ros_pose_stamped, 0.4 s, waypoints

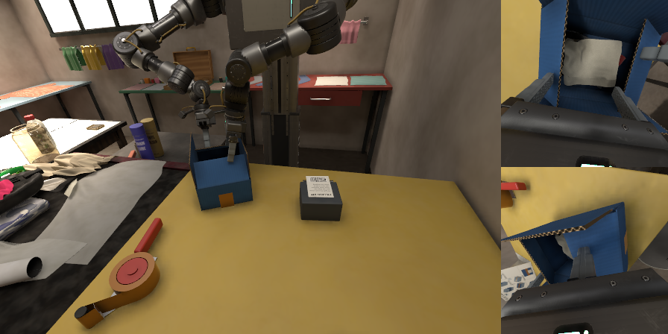R 417 -216 948, 44 18 -88, -82 -33 -47, 0. L 481 -100 967, 10 -22 -97, -92 -38 -1, 110. Base. Camera 1167 187 1366, -80 -25 -54, -25 97 -8
right_pose: {position: {x: 0.4167, y: -0.2160, z: 0.9477}, orientation: {x: -0.805, y: 0.540, z: -0.135, w: 0.204}}
right_gripper: {position: 0.0000}
left_pose: {position: {x: 0.4814, y: -0.0999, z: 0.9667}, orientation: {x: 0.825, y: -0.551, z: 0.105, w: 0.065}}
left_gripper: {position: 0.1100}
base: {forward: 0.0000, left: 0.0000, turn_left: 0.000}

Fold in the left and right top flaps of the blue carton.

right_pose: {position: {x: 0.4138, y: -0.2178, z: 0.9333}, orientation: {x: -0.806, y: 0.540, z: -0.134, w: 0.201}}
right_gripper: {position: 0.0001}
left_pose: {position: {x: 0.4751, y: -0.1037, z: 0.9571}, orientation: {x: 0.827, y: -0.551, z: 0.091, w: 0.060}}
base: {forward: -0.0002, left: 0.0000, turn_left: 0.000}
